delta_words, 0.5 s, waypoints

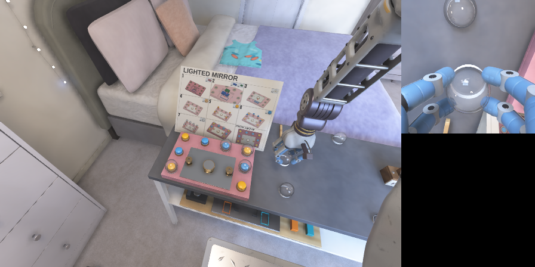R 312 565 366, 0 100 0, -100 0 3, 27, tips 19 -21 146, 18 22 146, -18 22 146, -18 -22 146. Base. Camera 672, 0 76 64, 100 0 0

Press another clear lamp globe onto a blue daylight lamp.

R left 132 up 24 away 25 tipaway 0 close 15t499514495i500478492m500480492r500522492 B500500500
